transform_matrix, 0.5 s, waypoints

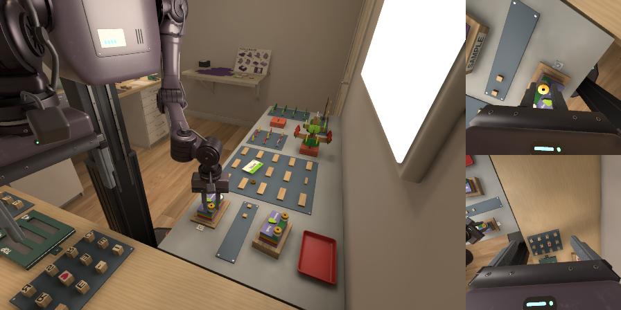R 399 -322 364, 0 0 -100, 0 -100 0, 110. L 380 28 63, 0 0 -100, -84 -55 0, 30. Base. Camera 715 -398 595, -44 73 -53, 84 54 3
right matrix: 1.000 0.000 -0.002 0.399 0.000 -1.000 0.002 -0.322 -0.002 -0.002 -1.000 0.364; gripper: 0.110
left matrix: 0.549 -0.836 0.002 0.380 -0.836 -0.549 0.004 0.028 -0.002 -0.004 -1.000 0.063; gripper: 0.030
base: 0.000 0.000 0.000

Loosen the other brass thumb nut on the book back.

right matrix: 1.000 0.000 -0.001 0.398 0.000 -1.000 0.001 -0.322 -0.001 -0.001 -1.000 0.365
left matrix: -0.306 -0.952 0.004 0.379 -0.952 0.306 -0.003 0.029 0.002 -0.005 -1.000 0.063
